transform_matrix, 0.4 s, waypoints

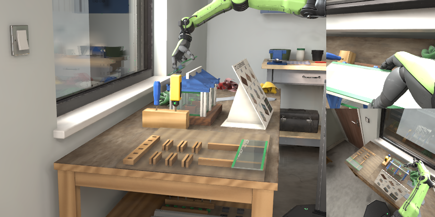R 441 -632 244, 34 71 -61, 27 -70 -67, 81, tips 15 -2 125, 23 98 126, 6 90 126, -10 44 56. Base. Camera 2197 617 451, -77 -61 -19, -62 79 0
matrix: 0.902 0.266 0.339 0.441 -0.063 -0.697 0.715 -0.632 0.426 -0.666 -0.612 0.244; gripper: 0.081; thumb: 0.015 -0.002 0.125; index: 0.023 0.098 0.126; middle: 0.006 0.090 0.126; ring: -0.010 0.044 0.056
base: 0.000 0.000 0.000

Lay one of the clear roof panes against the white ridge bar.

matrix: 0.902 0.269 0.337 0.441 -0.062 -0.693 0.719 -0.633 0.427 -0.669 -0.608 0.229; gripper: 0.066; thumb: 0.015 0.013 0.126; index: 0.022 0.088 0.127; middle: 0.006 0.082 0.126
